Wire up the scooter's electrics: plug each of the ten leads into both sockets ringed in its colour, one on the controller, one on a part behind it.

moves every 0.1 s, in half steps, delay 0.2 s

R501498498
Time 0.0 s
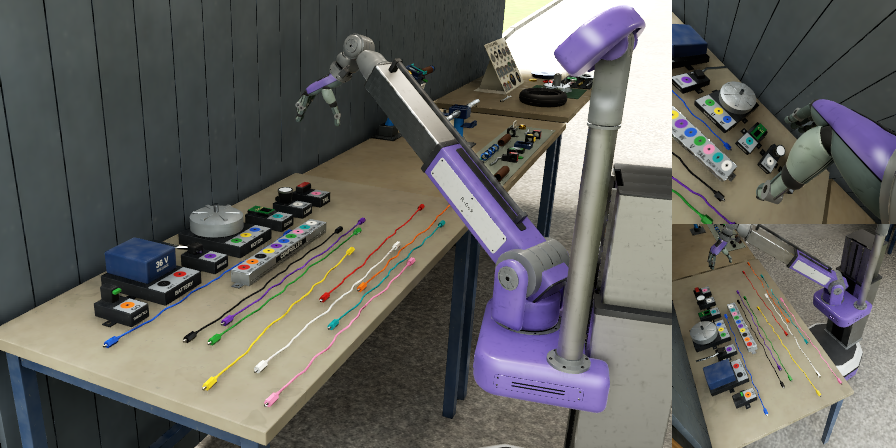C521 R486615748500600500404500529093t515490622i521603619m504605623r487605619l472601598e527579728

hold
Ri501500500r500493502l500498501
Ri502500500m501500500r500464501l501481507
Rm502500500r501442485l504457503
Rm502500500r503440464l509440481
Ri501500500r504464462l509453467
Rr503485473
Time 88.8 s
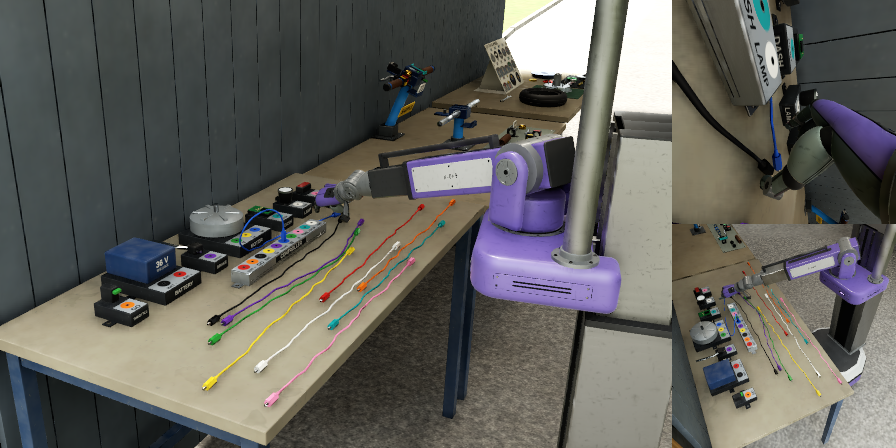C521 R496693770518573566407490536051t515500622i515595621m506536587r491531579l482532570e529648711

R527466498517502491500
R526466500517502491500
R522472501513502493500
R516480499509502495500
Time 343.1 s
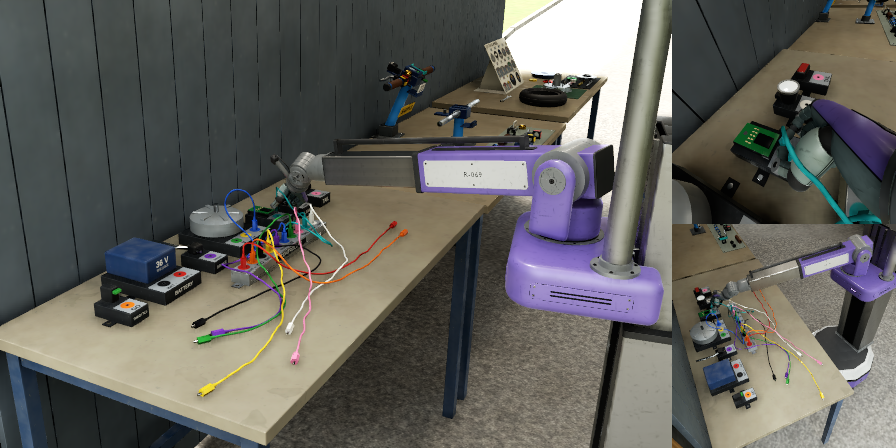C521 R455684757439579510536515592000t518535604i519559604m507532569r492529563l483531556e497638708

R503510500
R501508498
hold
R501502498t501512493i502489494m500500501l501500501
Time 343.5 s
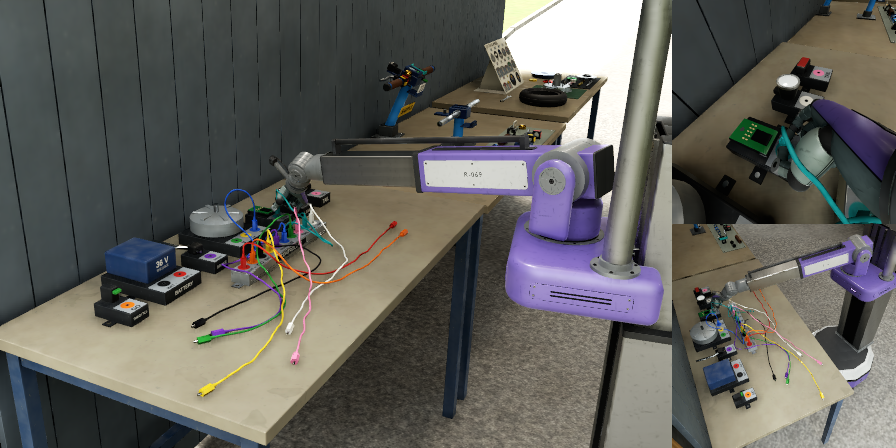C521 R455687757442581507536518592000t518535604i519559604m507532569r492529563l483531556e496638710

R503504500t501514492i502488493
R503504502t501516490i503486491
R502504504t502518489i502484490
R499502502t503520487i499484489
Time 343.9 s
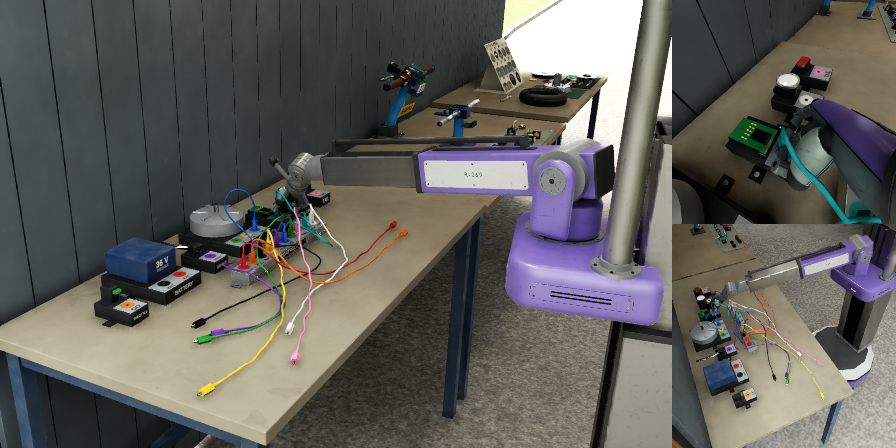C521 R455687757442581507536518592000t518535604i523558603m507532570r492529563l483531556e496639710

R498504499t503522485i503481487
R497504498
hold
hold
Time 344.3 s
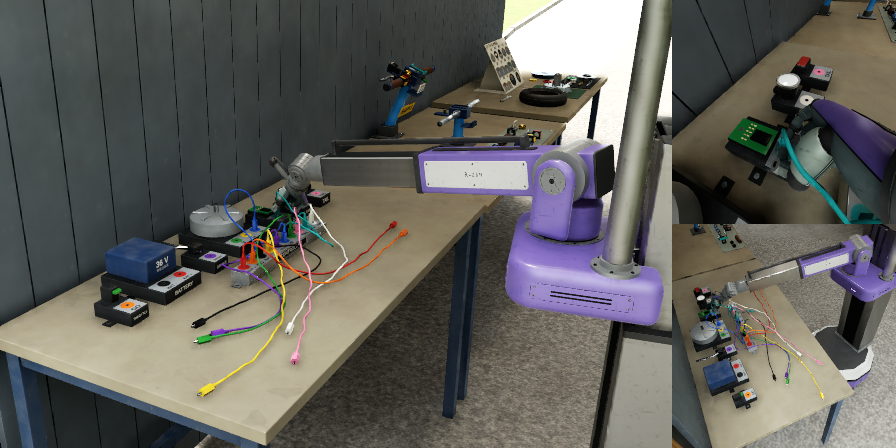C521 R455687757442581508536517592000t518535605i519558603m507532570r492529563l483531556e496639711

hold
R500508497t504527479i506477481
R501514496t504528477i506476480
R501518496t504529477
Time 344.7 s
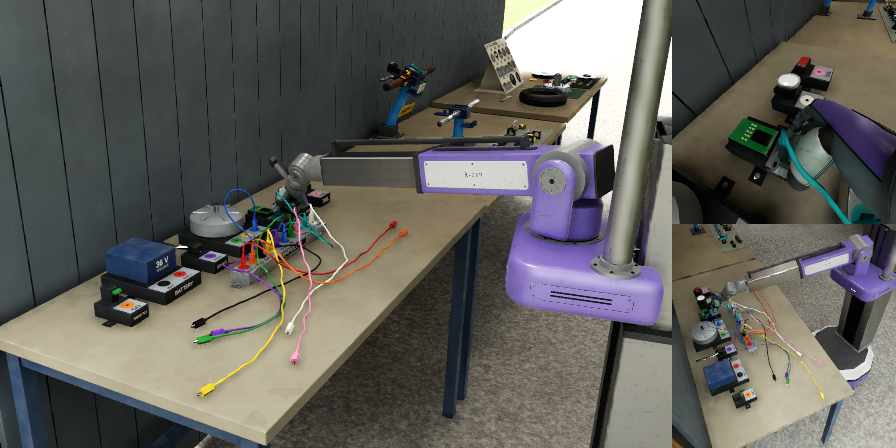C521 R455687757442581508536517592000t518535605i519558603m507532570r492529563l483531556e495639711

R500520497i506476480
R497524498
R495526496
hold
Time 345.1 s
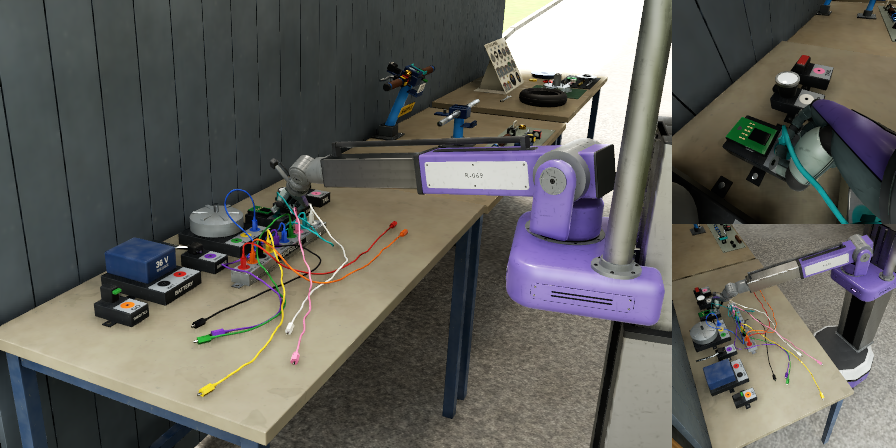C521 R455689757442581508536517592000t521536605i519558602m507532570r492529563l483531556e496640711

hold
R497510498
R498504499
R500496500500500500500
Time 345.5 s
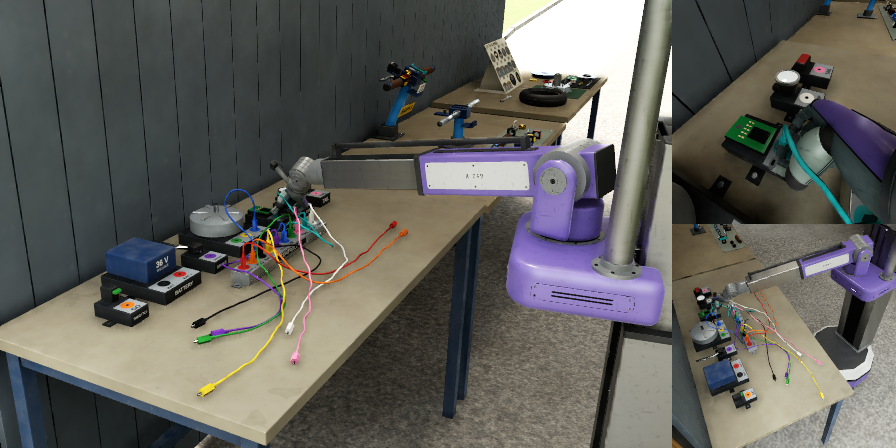C521 R455690757442581508536517592000t521536605i519558602m507532570r492529563l483531556e496641711

R500490500
R500490500
Rt502526478i506478481
Rt502528475i506476479
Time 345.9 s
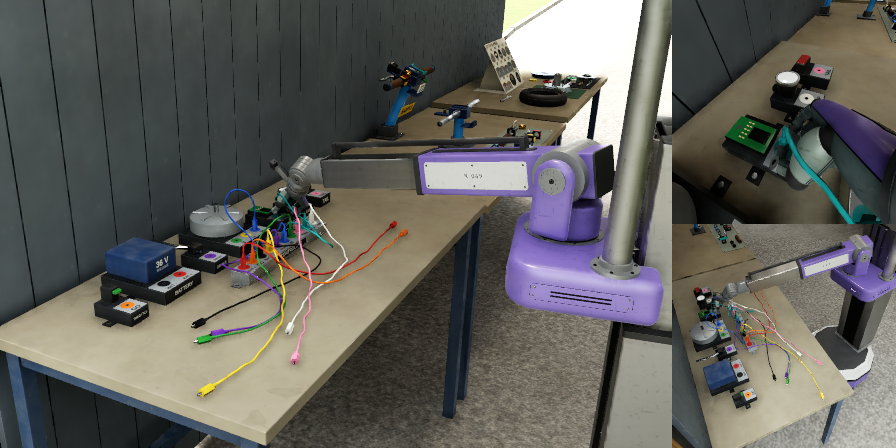C521 R455689757442581508536517592000t520536605i519558603m507532570r492529563l483531556e496641710

hold
Rl500500501
R503500500t501522484i504482487m500500503r500500503l500500502
R503506500t499506494i500497497m500502511r500501507l500500506
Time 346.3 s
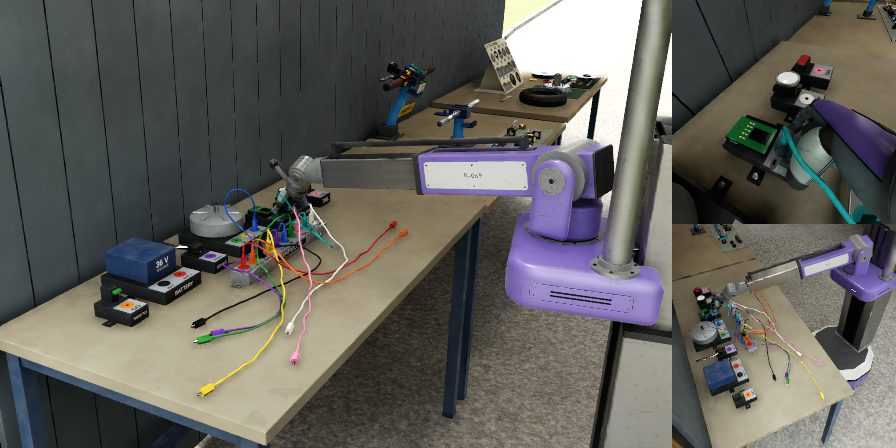C521 R455689757442581508536517592000t519536605i519558603m507532570r492529563l483531556e496640710

R501508498t498492499i498509502m500502510r499502512l500501512
R501506498t497490500i498511502l500500507
R506498499t497489502i498511503m500501503r500502507l500501503
R511486496500500497500t499495500i499504501m500501503r500501503l500501502
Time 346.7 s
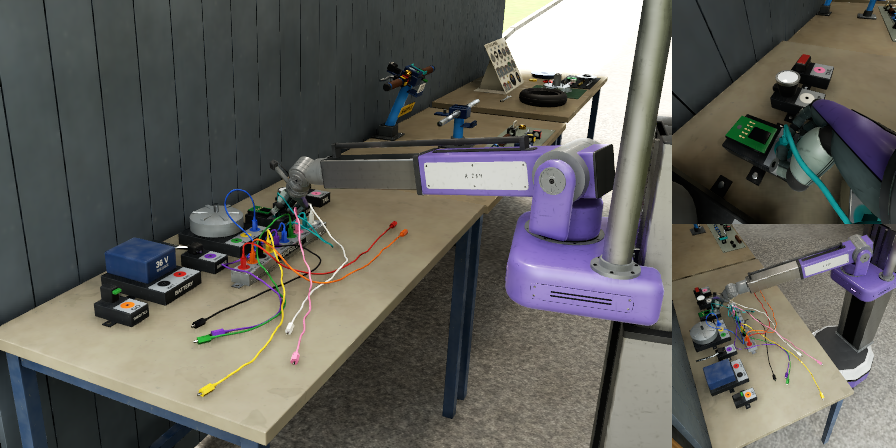C521 R455690757442581508536517592001t518533604i518563604m507534580r491530573l482531565e496641710

R519474492496500492500t501499499l500501505
R523464490494498485500t501501499i500499500m499501503
R529456489490496474500t501501499m499501503
R530454488486494466500m500501503
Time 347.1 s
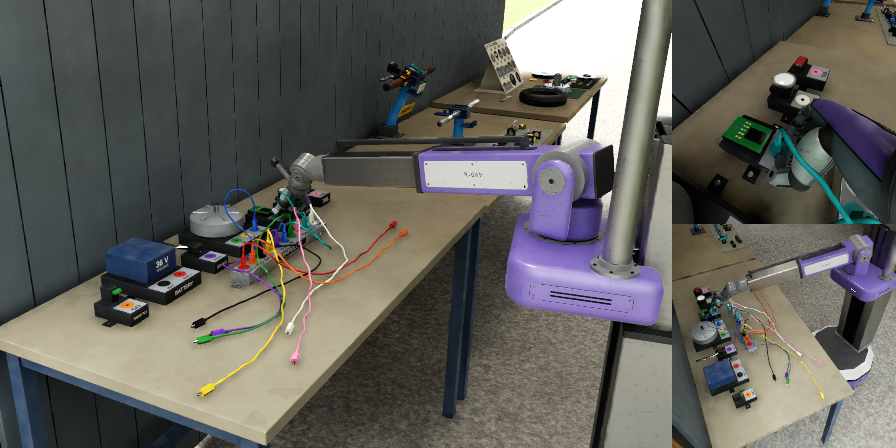C521 R458687757445583507537517592012t517526604i517570605m507535583r491531578l482532569e497639710

R528454486484492462500m500501503
R524458488484492462500
R523464490490496474500
R520470493
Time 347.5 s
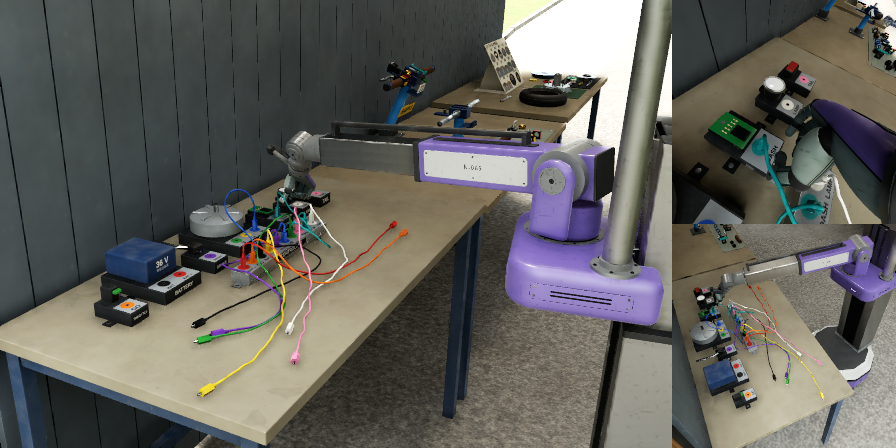C521 R464678754466594496536517592011t518526604i517569606m506536586r491532578l482532570e494626712

R515482494
hold
hold
hold
